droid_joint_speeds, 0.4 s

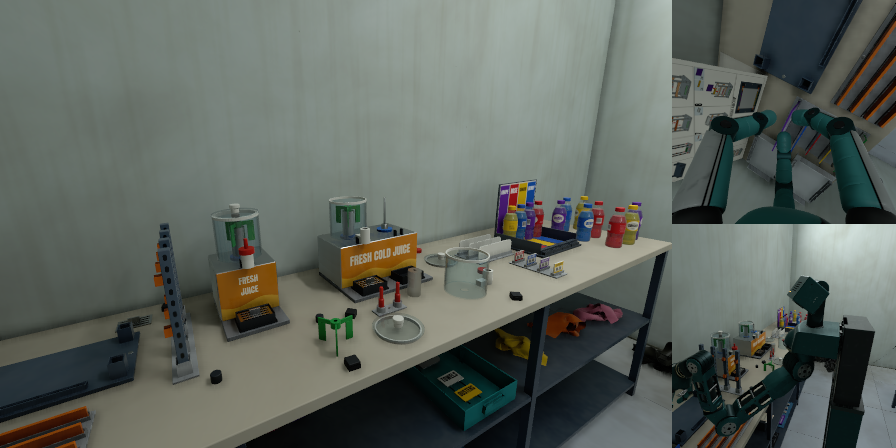R joints -39 52 120 -44 -114 -169, 505 220 225, 36 2 -93, -92 18 -35, 23, tips 0 -19 152, 17 10 153, -17 10 152. Torso joints 489. Base. Camera -193 -187 452, 84 -48 -24, -50 -87 -4

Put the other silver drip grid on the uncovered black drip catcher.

[0.11, 0.19, -0.19, -0.05, 0.03, 0.09, 0.85, 0.000, 0.000, 0.000, 0.000, 0.000, 0.000, 0.000, 0.000, 0.000, 0.000, 0.000, 0.000, 0.002]
